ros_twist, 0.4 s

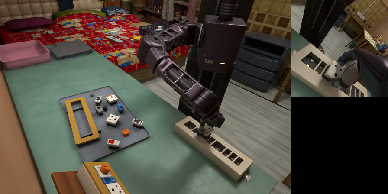R 432 -8 80, -2 -1 -100, -81 59 1, 40, tips 13 12 104, 20 64 106, 5 65 105, -9 36 47, -18 35 43. Base. Camera 976 -115 568, -79 -20 -58, -27 96 4

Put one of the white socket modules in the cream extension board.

twist: {linear: {x: 0.001, y: 0.001, z: -0.022}, angular: {x: 0.00, y: 0.00, z: 0.02}}
gripper: {position: 0.025}
thumb: {thumb_x: 0.000, thumb_y: 0.000, thumb_z: 0.000}
index: {index_x: 0.000, index_y: 0.000, index_z: 0.000}
middle: {middle_x: 0.000, middle_y: 0.000, middle_z: 0.000}
ring: {ring_x: 0.000, ring_y: 0.000, ring_z: 0.000}
little: {little_x: 0.000, little_y: 0.000, little_z: 0.000}
cmd_vel: {linear: {x: 0.000, y: 0.000}, angular: {z: 0.000}}
